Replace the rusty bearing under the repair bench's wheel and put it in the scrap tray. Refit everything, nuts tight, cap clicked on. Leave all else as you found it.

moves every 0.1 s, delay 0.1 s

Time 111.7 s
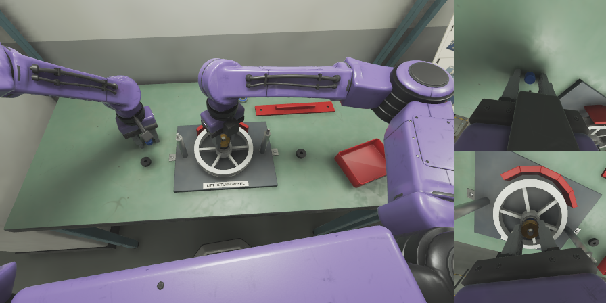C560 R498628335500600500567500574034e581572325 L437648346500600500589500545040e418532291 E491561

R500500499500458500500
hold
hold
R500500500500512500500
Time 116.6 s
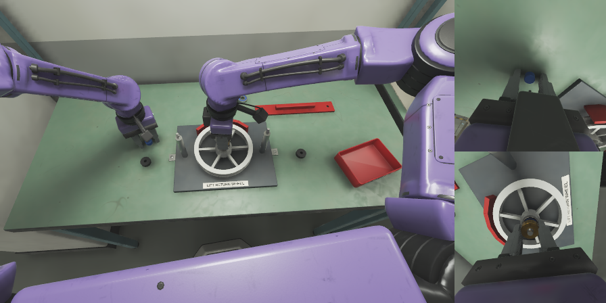C560 R498628335500600500517500401034e578553323 L437648346500600500589500545040e418532291 E491561

R499500500500421500500e505528504
R499500500500421500500
R499500500500421500500e505525502
R499500499500421500500
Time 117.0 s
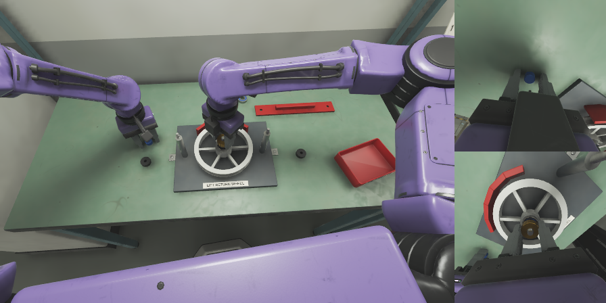C560 R498628335500600500588500452034e580562324 L437648346500600500589500545040e418532291 E491561

R500499499500421500500e504526501
R500498499500422500500
R500498499500422500500e501523500
R500497500500422500500
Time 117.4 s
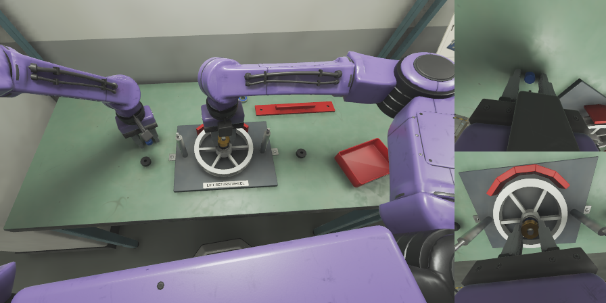C560 R498628335500600500592500538034e581569325 L437648346500600500589500545040e418532291 E491561

R500497500500425500500e501523499
R500497500500446500500
hold
R500499500500489500500
